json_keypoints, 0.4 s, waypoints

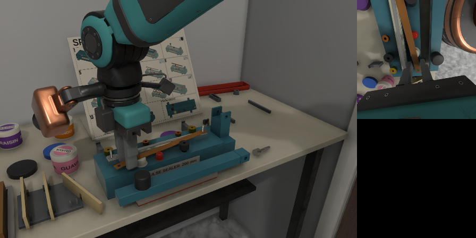R 487 287 73, 1 0 -100, -92 -39 0, 21. Camera 33 313 379, 86 -24 -45, -27 -96 0
{"arm": {"points": [486.4, 287.3, 192.9, 505.9, 294.6, 73.0, 468.2, 278.8, 72.9]}}

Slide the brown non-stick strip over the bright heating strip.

{"arm": {"points": [486.4, 286.4, 190.0, 496.1, 290.7, 70.1, 477.6, 283.0, 70.0]}}
